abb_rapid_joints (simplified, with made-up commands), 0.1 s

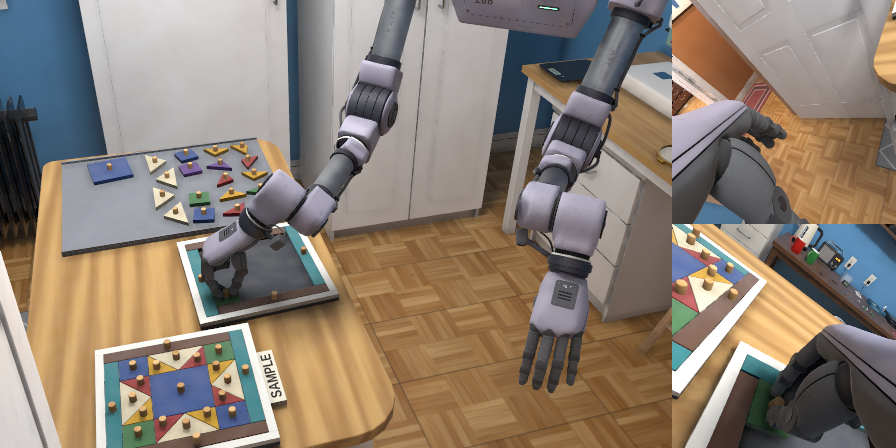R joints 23 3 56 -33 -61 68, 578 -390 34, 2 -3 -100, 54 -84 3, 7, tips 15 33 125, 21 58 126, 5 53 126, -11 41 61, -27 39 55. L joints 19 -12 81 -12 -64 2, 594 186 104, 0 0 -100, -100 0 0, 96, tips 15 12 123, 26 -105 124, 5 -106 125, -16 -106 122, -40 -102 103. Torso joints 716. Base. Camera 1466 193 894, -77 -31 -56, -38 92 1
T_ROB_R: MoveAbsJ [23.2,3.3,56.3,-33.2,-60.6,68.4], v10, fine, tool0;
T_ROB_R: g_MoveTo 7.2;
T_ROB_R: Set_thumb [15.0,33.3,124.9];
T_ROB_R: Set_index [21.4,58.3,126.0];
T_ROB_R: Set_middle [5.0,52.7,125.7];
T_ROB_R: Set_ring [-11.5,41.0,60.8];
T_ROB_R: Set_little [-27.4,38.9,55.1];
T_ROB_L: MoveAbsJ [19.2,-11.6,81.2,-12.4,-63.5,2.0], v10, fine, tool0;
T_ROB_L: g_MoveTo 96.0;
T_ROB_L: Set_thumb [15.0,12.0,123.1];
T_ROB_L: Set_index [25.9,-105.4,124.4];
T_ROB_L: Set_middle [5.0,-106.2,125.3];
T_ROB_L: Set_ring [-16.1,-106.3,121.7];
T_ROB_L: Set_little [-39.7,-102.0,103.2];
Set_torso [716.2];
Set_base [0.0,0.0,0.0];

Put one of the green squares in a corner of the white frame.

T_ROB_R: MoveAbsJ [23.1,3.4,56.6,-33.2,-60.8,68.3], v20, fine, tool0;
T_ROB_R: g_MoveTo 19.0;
T_ROB_R: Set_thumb [15.0,26.3,124.9];
T_ROB_R: Set_index [22.4,64.3,126.0];
T_ROB_R: Set_middle [5.0,61.7,125.7];
T_ROB_R: Set_ring [-11.5,41.0,62.8];
T_ROB_R: Set_little [-27.4,38.9,56.1];
Set_base [0.1,-0.2,0.0];
